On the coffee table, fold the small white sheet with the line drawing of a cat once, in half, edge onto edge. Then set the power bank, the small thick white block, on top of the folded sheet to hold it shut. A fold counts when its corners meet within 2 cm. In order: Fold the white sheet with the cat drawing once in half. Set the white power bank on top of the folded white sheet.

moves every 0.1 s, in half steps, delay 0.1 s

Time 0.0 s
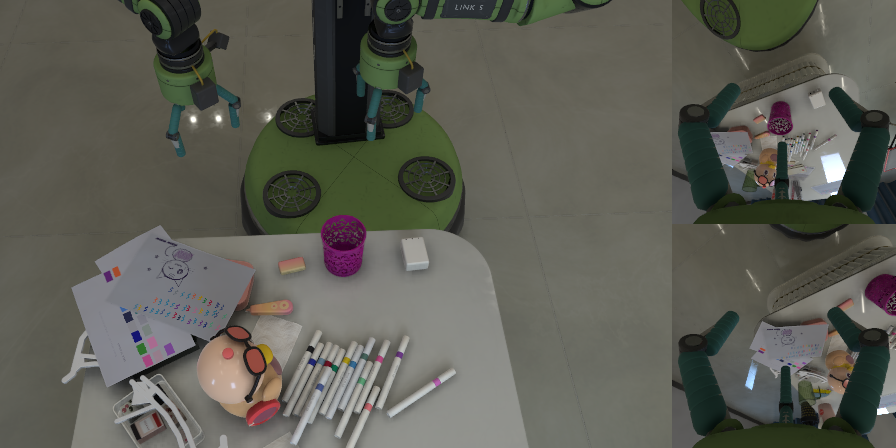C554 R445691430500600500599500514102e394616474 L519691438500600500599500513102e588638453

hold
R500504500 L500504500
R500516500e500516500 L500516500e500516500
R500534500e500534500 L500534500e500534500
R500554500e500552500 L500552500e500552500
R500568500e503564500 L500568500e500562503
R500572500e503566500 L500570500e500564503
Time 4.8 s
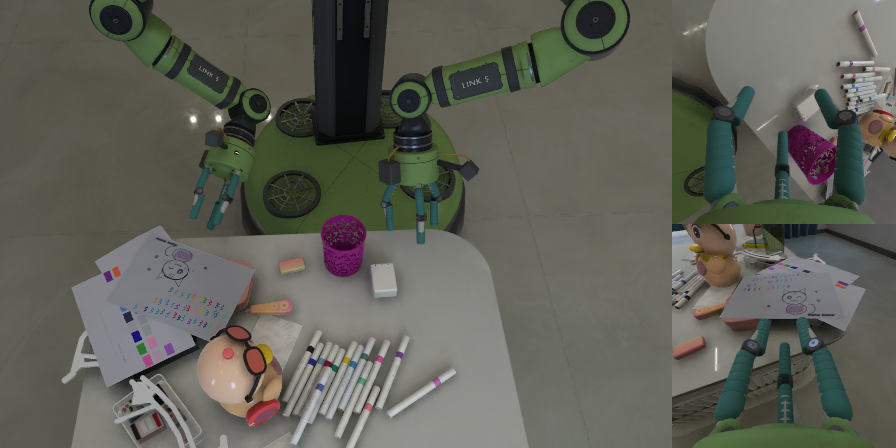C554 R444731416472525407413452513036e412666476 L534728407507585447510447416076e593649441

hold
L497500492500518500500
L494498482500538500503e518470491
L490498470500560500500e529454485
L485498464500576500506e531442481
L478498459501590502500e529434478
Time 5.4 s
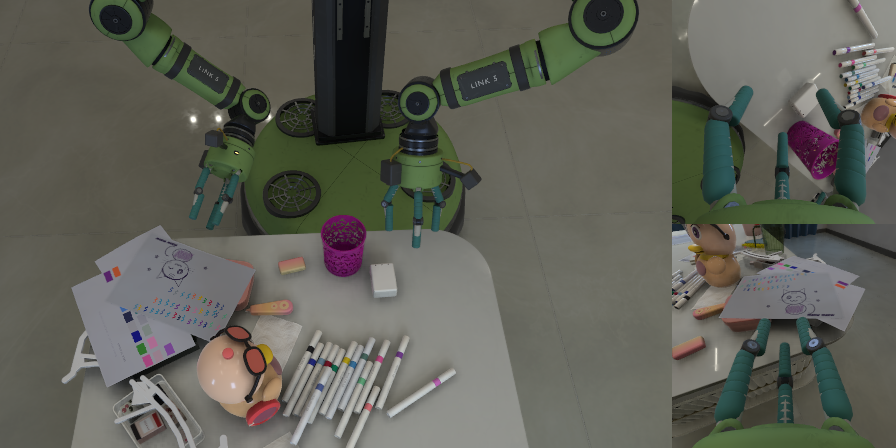C554 R443731416472526407413452513036e412666476 L533728405497585447494447416081e595646440

L477498457501600502504e520426474
L474498457501608502500e500418464
L472498461500610500503e478418459
L469498463500610500500e441410447
L470498465501602502500e413412446
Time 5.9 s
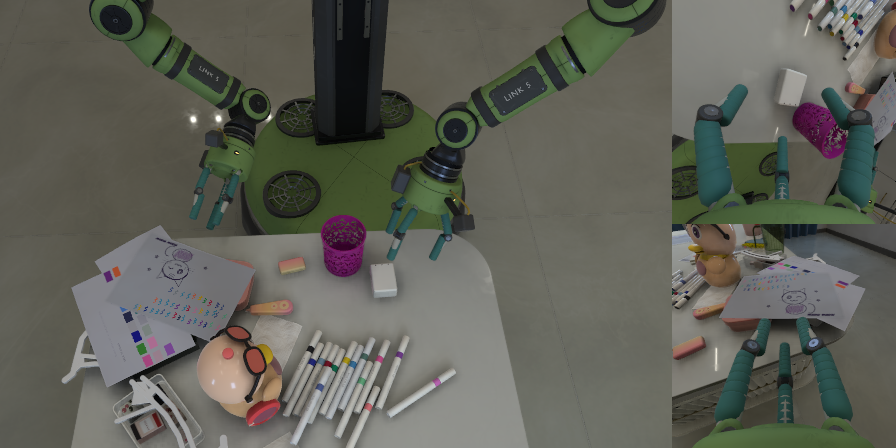C554 R444732416472526407413452513036e412666476 L528728397465585461443447436089e597633434

L479496473500576503500
L488494481
hold
hold
Le500502500
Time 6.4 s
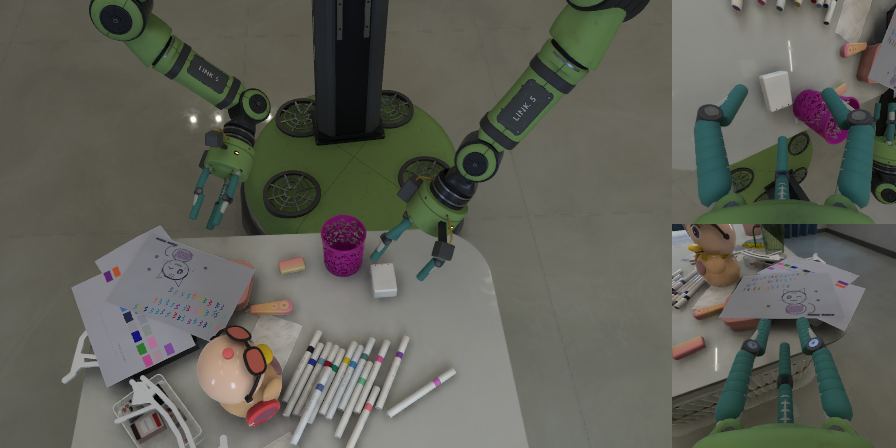C554 R444732416472526407413452513036e412666476 L525728393452585477424447464089e586622427

Le504504502
Le511510504
Le515512506
L500500500e519516508
Le524520512
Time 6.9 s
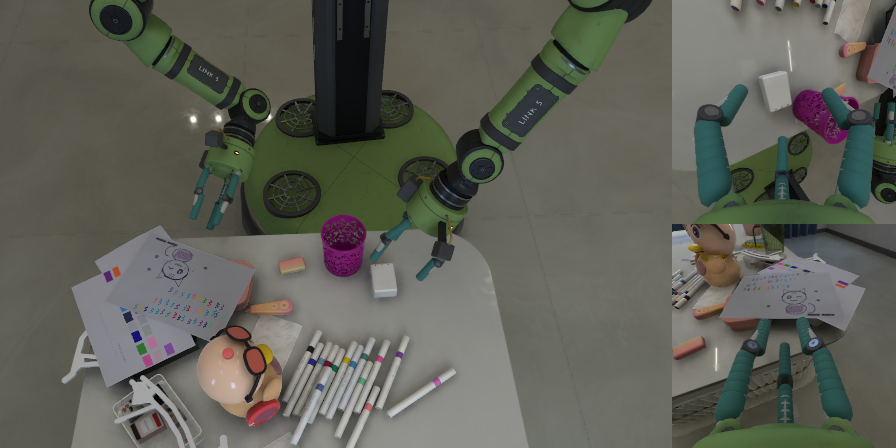C554 R444732416472526407413452513036e412666476 L525728393452584477424446464089e587622428

Le535532519
Le542546525
L498500501e548554533
Le546560537
Le542564541
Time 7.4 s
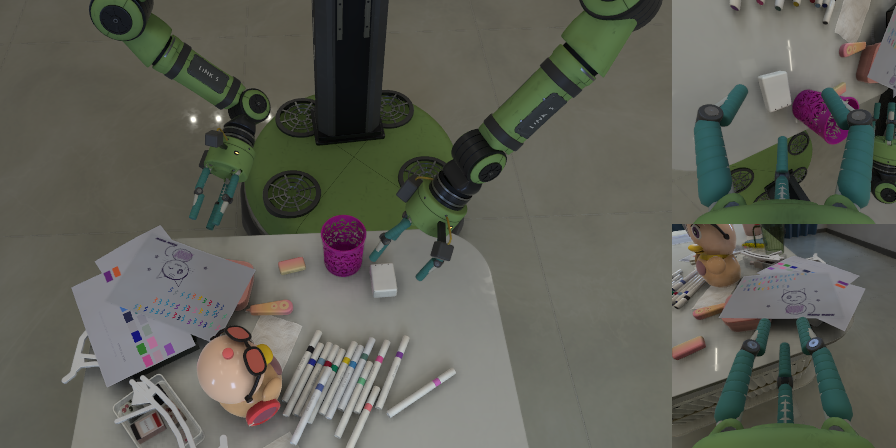C554 R443732416472526407413452513036e412666476 L525728393452585477424447464089e593628431

Le537566545
Le533564546
Le525568546
L503500498499504498503e517560542
L497502492499522498500e497542522
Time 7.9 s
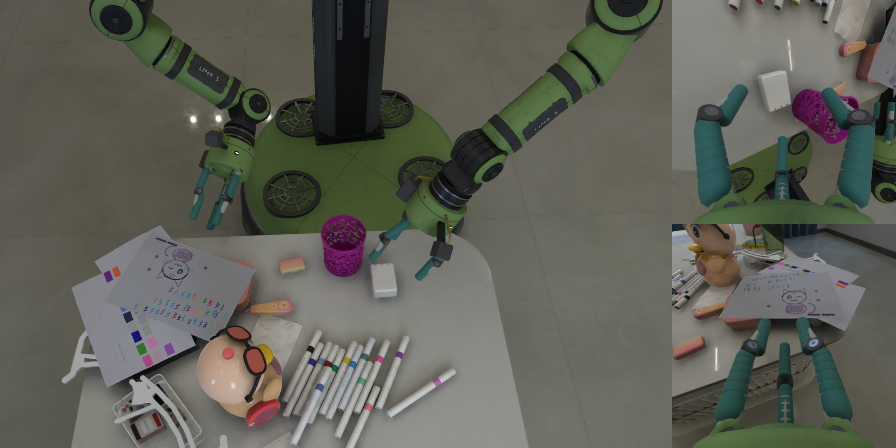C554 R444732416472526407413452513036e412666476 L525728393452585478424447464089e600640439

L492502486500544497504e474526502
L484502482500556500500e457516487
L481500485501556502500
L484500489500542503500
hold
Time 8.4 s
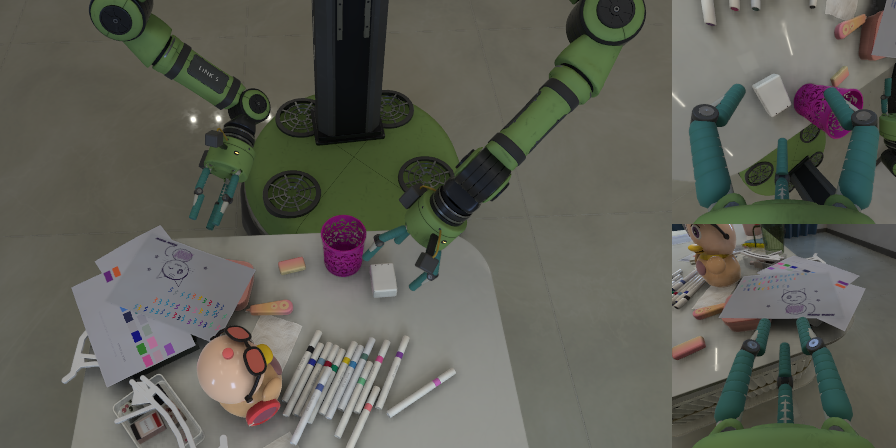C554 R443732416472526407413452513036e412666476 L523728390448585491416448485094e596646441

L496500498
hold
hold
hold
R503512485492500503500 L498506501500502500495
R507522470485502504500 L495512504500504500494
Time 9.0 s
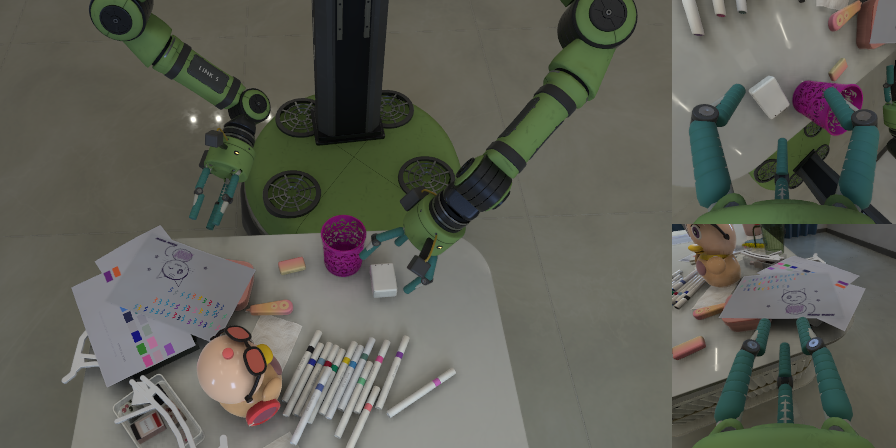C554 R443732416472526407413452513036e412666476 L522728390447585495416447492094e593647440

R500528447479502506500 L490526503
R492524433481502505500 L483538501500504500500
R483518432486500505500 L479548499
R481510436 L477552500
R485506454 L482548499
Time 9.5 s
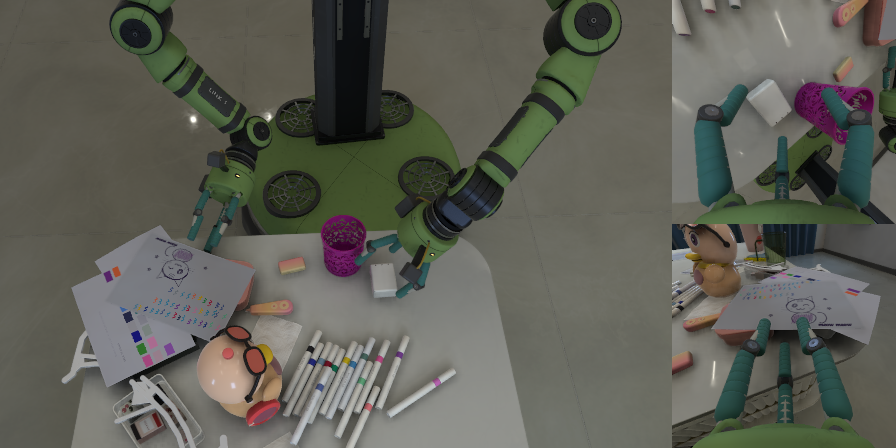C554 R443736406471514405415451519036e419671473 L520734390447585496416447493088e589650440

R491502469500500500484 L484538499
R495502484 L489526499
hold
hold
hold
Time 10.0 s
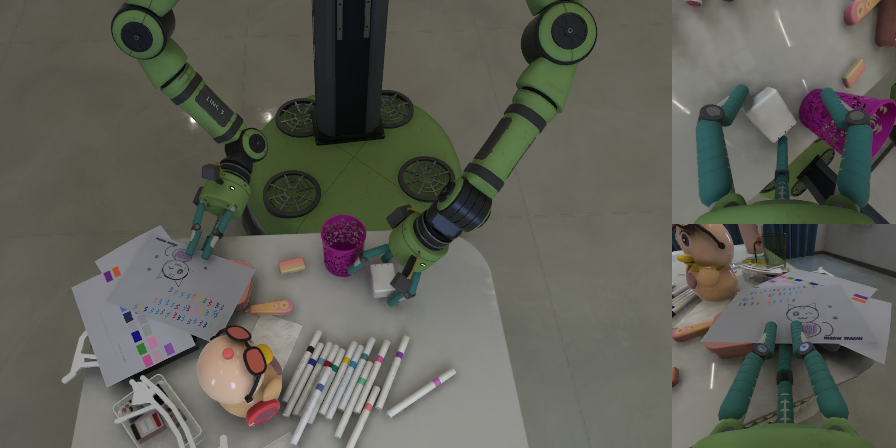C554 R441736400471514405415450519020e421671471 L517740390447585496416447494088e582655441

hold
R500500500500500500487 L500500500500500500487
hold
hold
hold
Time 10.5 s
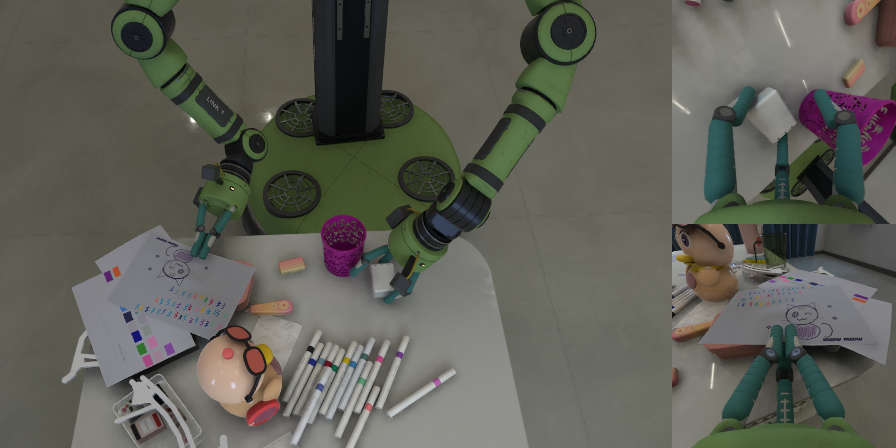C554 R441736400471514405415450519004e421671471 L517740390447585496416447494075e582655441

L500500500500500500480
hold
hold
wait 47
R500490503
R503470508503498498500
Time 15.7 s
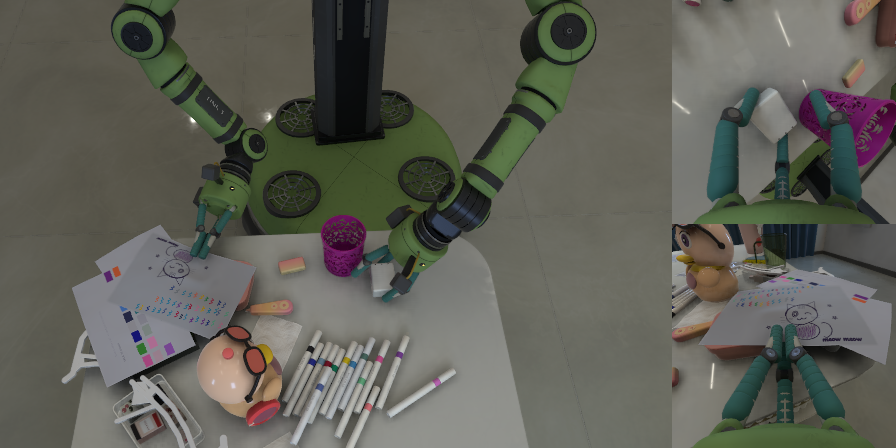C554 R441736400471514405415450519004e421671471 L517740390447585496416447494066e582655441

R506442511508496497500
R513416510515494496500e428442495
R522402509524492494500e419426489 L502496499500496500500
R532396506532488493500 L500486497500492500500
R542400503538484491500 L504470495500480500500
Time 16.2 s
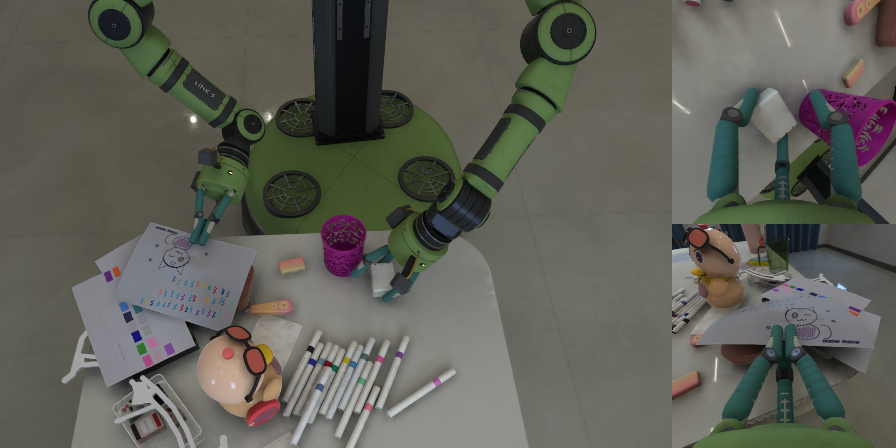C554 R442726402473520406414451514004e411664470 L517740390447585496416447493066e582655441

R553406500543482490500 L510456493500466500500e555462490
R562414495545482490500 L522448493500454500500
R571420491545480490500 L537444492500448500500
R581426483545478493500 L555446490501446502500
R590430479545478493500 L573452487501444502500
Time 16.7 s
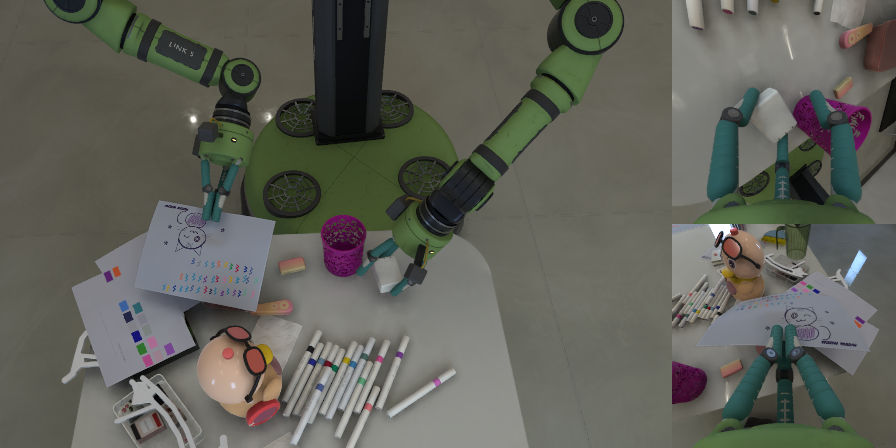C554 R452709402484547413411455492004e400650466 L520733389450585485418447476066e591649440

R599438474544476494500 L589462484501444502500
R607446475545478496500 L599472482501444502500
R616454476543476497500 L607478481500444500500
R623460479542478498500 L613484479500444500500
R628466480540478499500 L617490478500442500500
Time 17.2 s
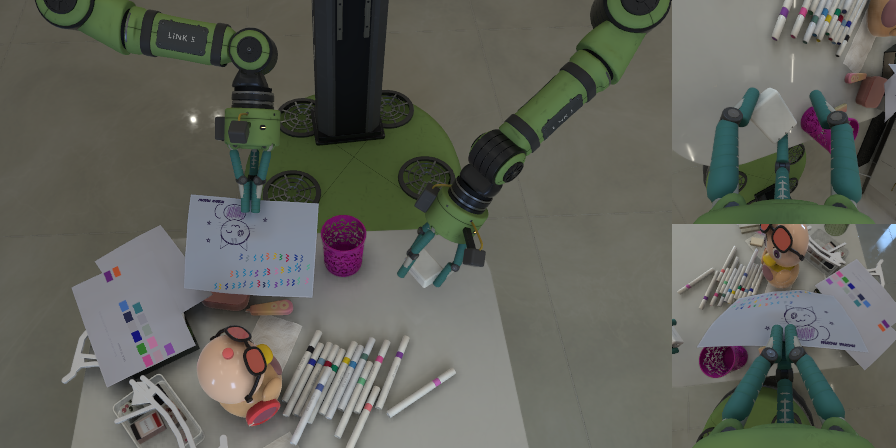C554 R470697397497570429412464468004e404649455 L536726386458585468432447449066e606643444

R632472481538478501500 L620492478500442500500
R635480485538478504500 L621494477500444500500
R637488488538480504500 L620498478500444500500
R637494491539480505500 L618498480500444500500
R638500492539482505500 L612500482500444500500
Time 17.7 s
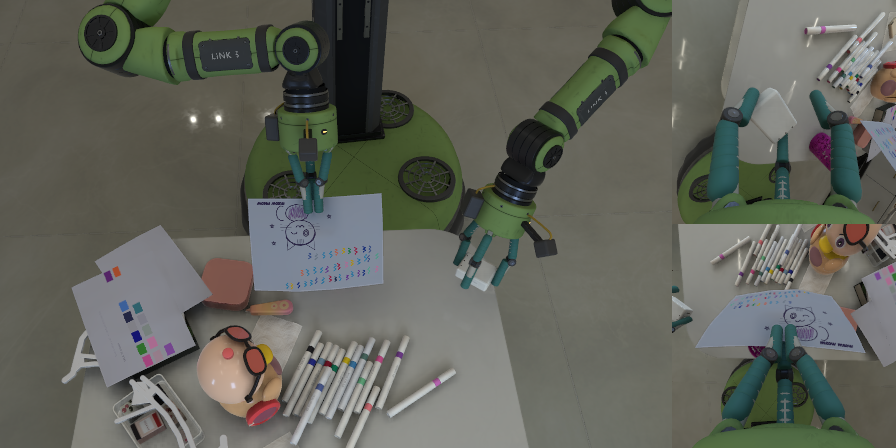C554 R494692393505586449418474449004e424654437 L558724382472585455455447428066e616643453

R638504495538482506500 L608500483500444500500
R638508499538482506500 L601500483499444498500
R635516505538484506500e642474451 L595502485499444498500
R633526511539486508500e640470463 L586502487499446498500
R619540520537488509500 L575502490500452500500
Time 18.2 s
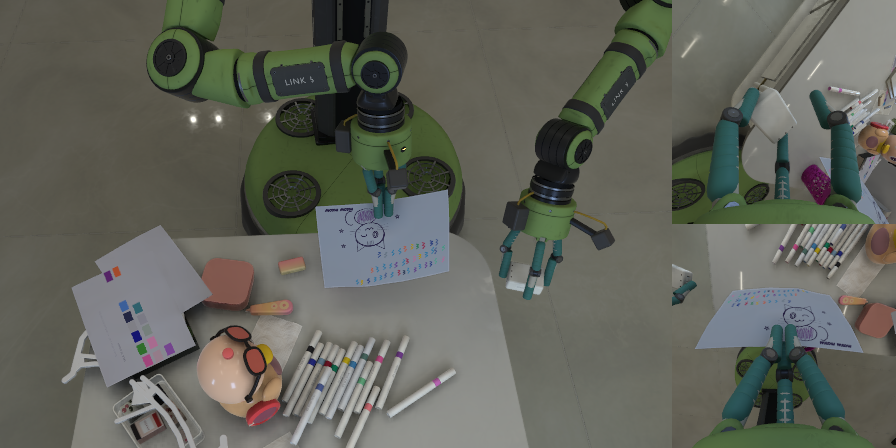C554 R520693392506596473426486434004e450653425 L578724378490585448484447417066e620645459

R601554526537490509500 L562502492500460500500
R574564527532492508500 L545500496500470500500
R550566525525496506500 L526502498
R527554519515498503500
R513536513508500501500 L504500499
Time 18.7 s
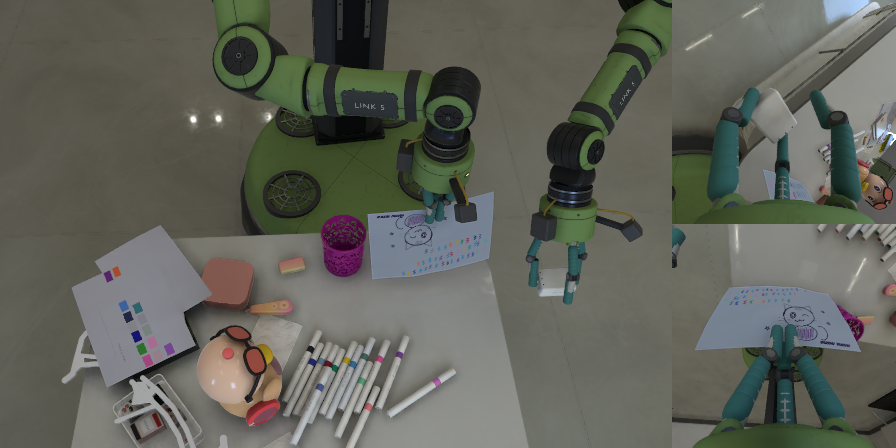C554 R539703396501600496431498428004e473650423 L589725377503585447506447415066e620646461

hold
hold
hold
hold
hold
hold
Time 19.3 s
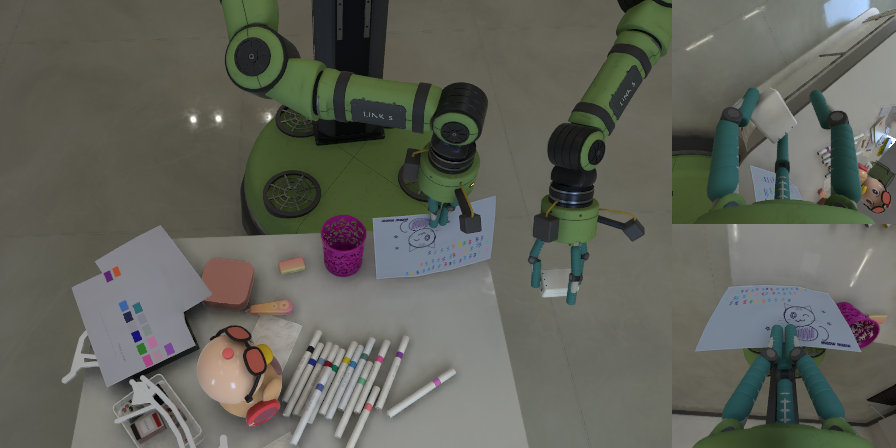C554 R540707398500600500431500428004e475651424 L590725377504585447506447415066e620646461

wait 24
R495506509499494506500
R491512517497488510500
R488518524495486514500
R489522521495486514500
R494524515495490509500
R496526505494494505500
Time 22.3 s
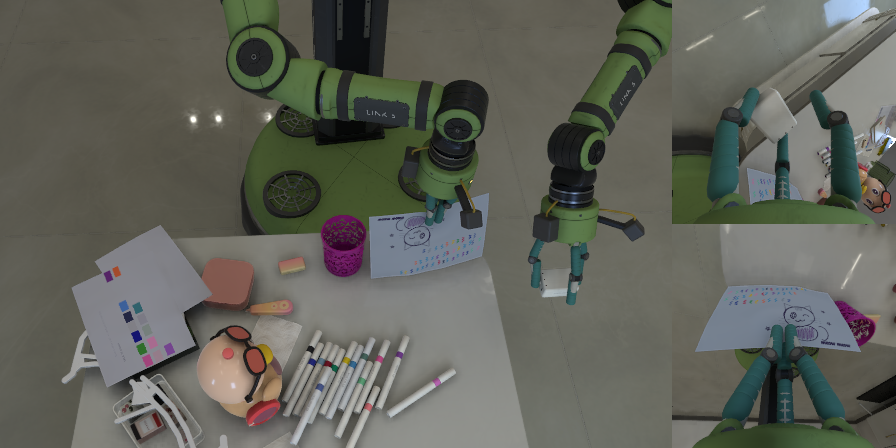C554 R539710401495600498435495424004e475652425 L590725377504585447506447415066e620646461

R502524493489498499500
R505520481482498496500
R508516474475500494500
R510516470470500490500
R510516470469500489500
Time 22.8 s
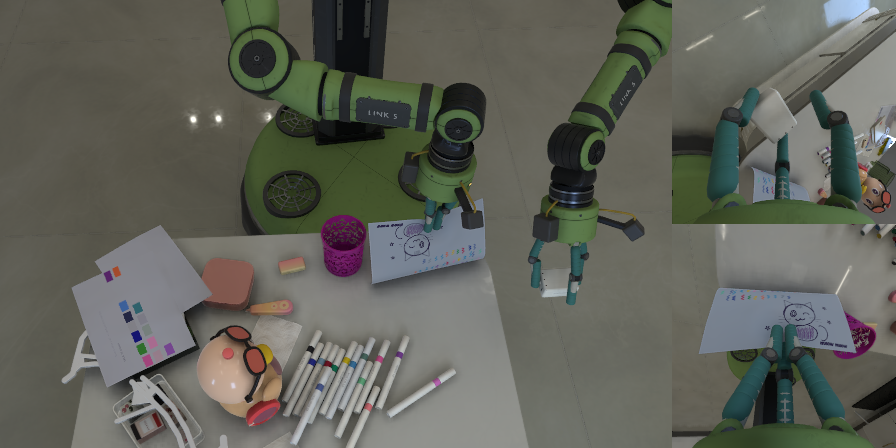C554 R539714399494599489438488423004e475653425 L590725377504585447506447415066e620646461

R508518471466500488500
R506522472463500488500
R506522478460500488500
R505518486468500492500
hold
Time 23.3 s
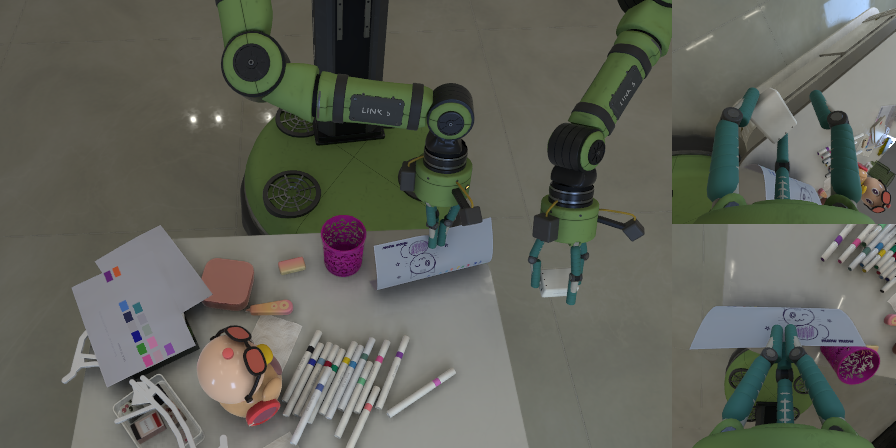C554 R540717394501595468436476427004e472656427 L590725377504585447506447415066e620646461

hold
hold
hold
hold
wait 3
R500508497486500495500
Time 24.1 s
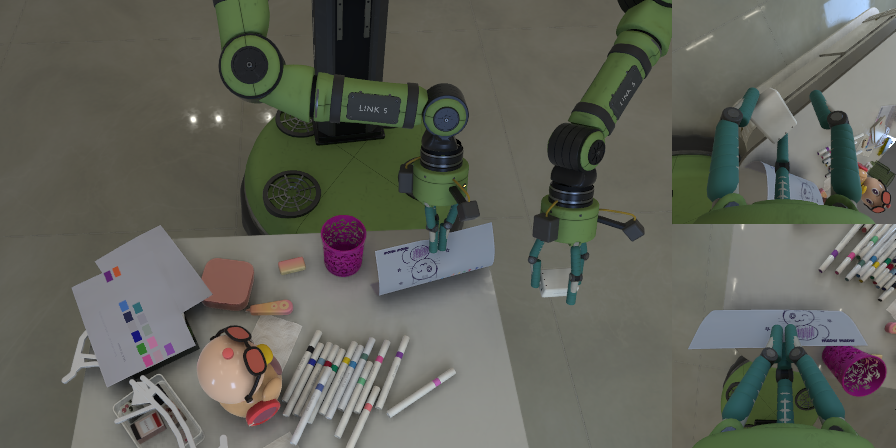C554 R541719393503591460436471429004e471658428 L590725377504585447506447415066e620646461

R499518496473500491500
R500528497463500488500
R500534497460500488500
R502536496457500487500
R502540499457500487500
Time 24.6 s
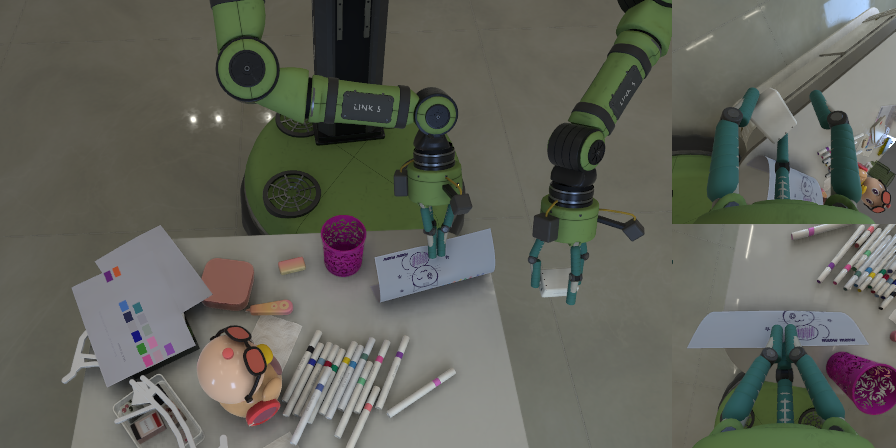C554 R541723392508583444434462435004e468661430 L590725377504585447506447415066e620646461

R500540500453500485500
R500540503451498485500
R501538504448498485500
R500536507451498485500
R500524507463498488500
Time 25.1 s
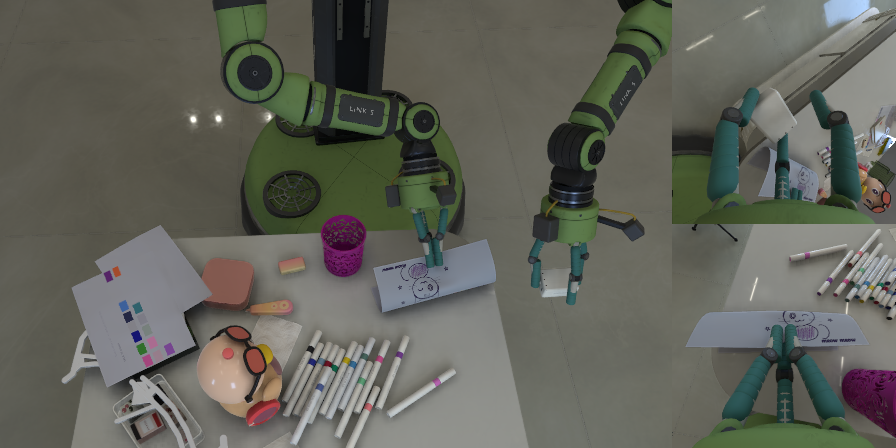C554 R541730392514561422430451449004e468667437 L590725377504585447506447415066e620646461

hold
R501504502
R500502500497500500500
hold
R500500500
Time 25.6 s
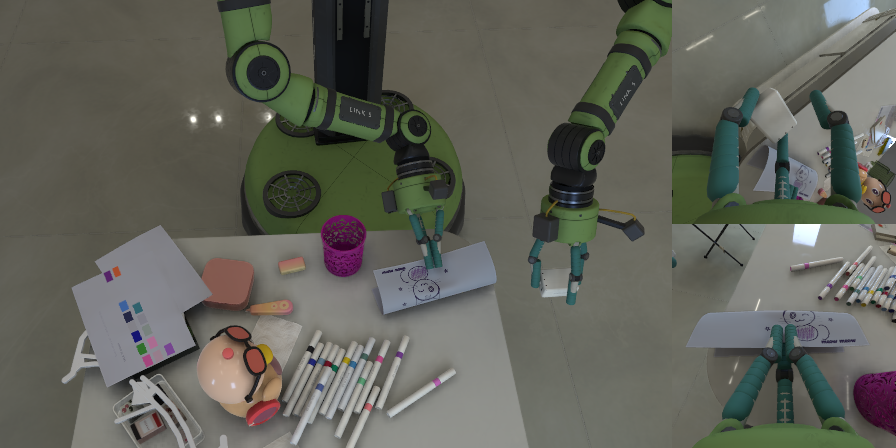C554 R541733393517550415428447455004e470671442 L590725377504585447506447415066e620646461

hold
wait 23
R500510497497498500500 L484498505500504500500
R502520496496498498500 L463498511500508500500
R500530497493498498500 L439500516500514500500
R500534497490500497500 L423500521500516500500
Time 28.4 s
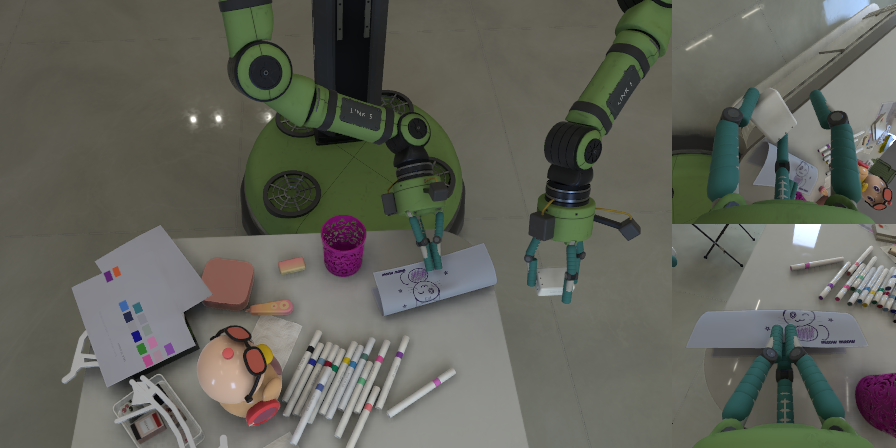C554 R541734392517549414428447455004e470671443 L587725378503585447505447415066e620646461

R500534500488500497500 L410500521500518500500
R500534500486500495500 L400500521500516500500
R500530503 L393506519e463522475
R500526500 L393514515
R500520500 L415530510
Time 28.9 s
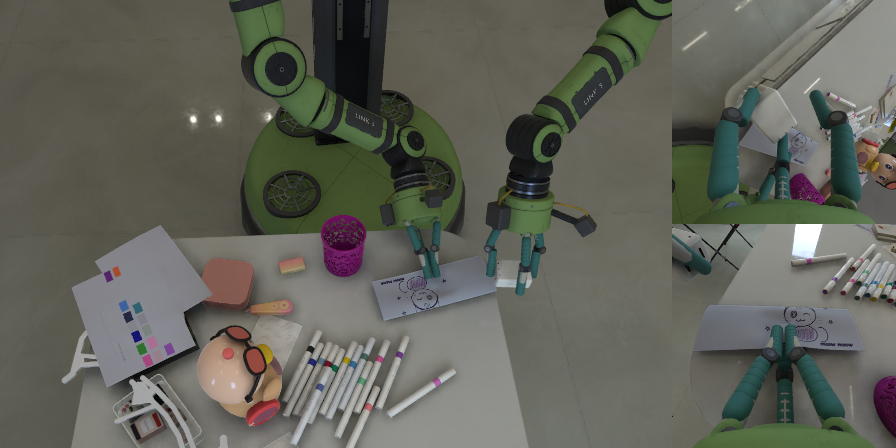C554 R541741392518542411427445459004e475673447 L570725382498585447496447415066e616649459

R500516500 L442544507
L472560504
L488566501
L497562500
L499552498
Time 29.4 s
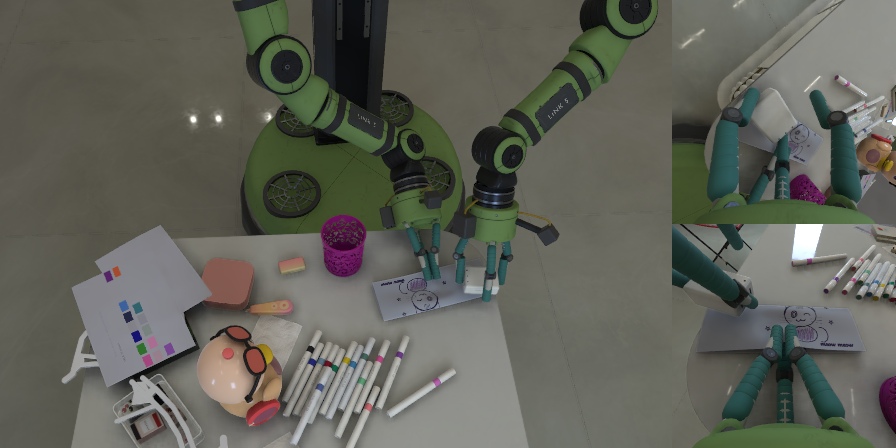C554 R541741392519540410427445460004e477673449 L561734383498585447496447415066e608655456

L500542500
L500532500
L500522500
hold
hold
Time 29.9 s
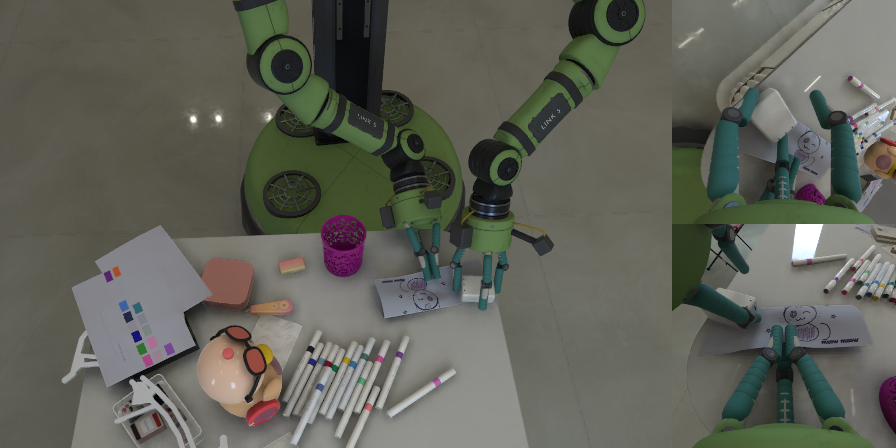C554 R541741392519540410427445460004e478673449 L560740383497585447496447415066e605658457

L500510500
L502498499
L502482499
L501460492
L498438481500498500500
L486428463500496500500
L471430446500490500500
